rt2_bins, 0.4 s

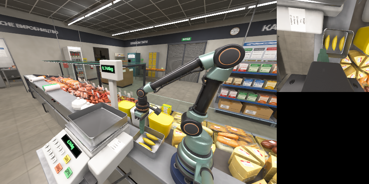R 253 41 1040, 0 0 -100, 0 -100 0, 0. Camera 34 384 1422, 54 -76 -35, -81 -58 0

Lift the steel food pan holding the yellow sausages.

0 128 128 113 128 128 128 197
